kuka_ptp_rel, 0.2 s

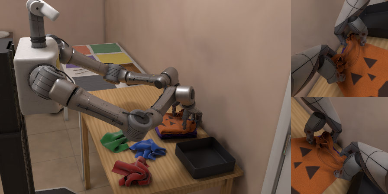R joints 59 32 -54 81 54 -68 31, 757 -101 851, -17 0 -99, 90 41 -16, 32, tips 14 25 134, 25 74 136, 7 74 136, -11 75 131. L joints 57 18 -46 75 42 -76 31, 749 7 852, -17 0 -99, -90 41 16, 39, tips 14 -22 134, 25 -77 135, 6 -77 135, -12 -78 131. Torso joints 700. Base. Camera 157 -1492 1747, 23 87 -44, 97 -24 4

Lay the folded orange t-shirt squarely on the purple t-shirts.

R: PTP_REL {A1 -1.59, A2 0.94, A3 -0.08, A4 3.22, A5 -4.77, A6 2.16, A7 2.09}
R: GRIP(43.9)
R: SET_thumb({thumb_x -0.4, thumb_y -5.7, thumb_z -0.2})
R: SET_index({index_x 0.0, index_y 5.3, index_z 0.0})
R: SET_middle({middle_x 0.0, middle_y 5.3, middle_z 0.0})
R: SET_ring({ring_x 0.0, ring_y 4.6, ring_z 0.0})
L: PTP_REL {A1 -1.23, A2 0.96, A3 -0.91, A4 3.03, A5 -3.53, A6 1.90, A7 1.61}
L: GRIP(45.3)
L: SET_thumb({thumb_x -0.4, thumb_y 3.8, thumb_z 0.0})
L: SET_index({index_x 0.0, index_y -5.7, index_z 0.0})
L: SET_middle({middle_x 0.0, middle_y -4.1, middle_z 0.0})
L: SET_ring({ring_x 0.0, ring_y -4.6, ring_z 0.0})
SET_torso({t1 -1.2})
